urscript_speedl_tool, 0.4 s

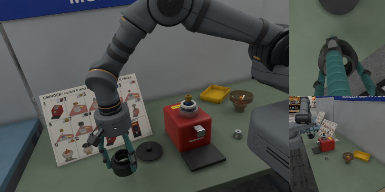R -123 448 446, 1 100 1, 97 -1 26, 82. Base. Camera 542, -5 44 90, 99 12 0

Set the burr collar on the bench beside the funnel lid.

speedl(in_tool([-0.002, -0.001, 0.143, 0.01, 0.00, 0.04]), a=5)
rq_move(112)
set_base([0.000, 0.000, 0.000])
